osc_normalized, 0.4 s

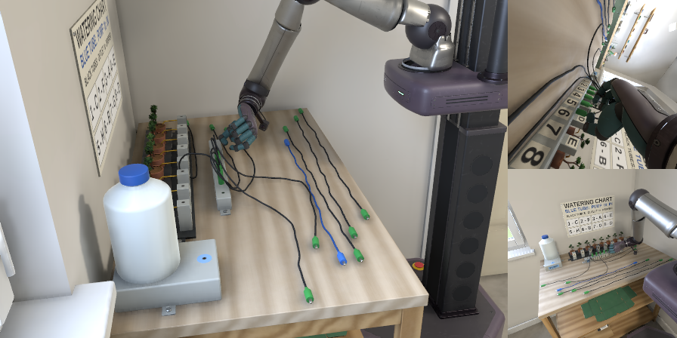R 621 60 924, 82 42 -38, -46 89 -1, 11, tips 18 28 106, 18 65 108, 6 43 74, -10 40 66, -21 39 60. Base. Camera 682 1354 1493, -9 -89 -44, -99 13 -5

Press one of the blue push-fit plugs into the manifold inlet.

[-0.221, -0.109, 0.173, -0.271, 0.398, 0.338, 0.76, 0.000, 0.000, 0.000, 0.000, 0.000, 0.000, 0.000, 0.000, 0.000, 0.000, 0.000, 0.000, 0.000, 0.000, 0.000, 0.000, 0.000, 0.000]
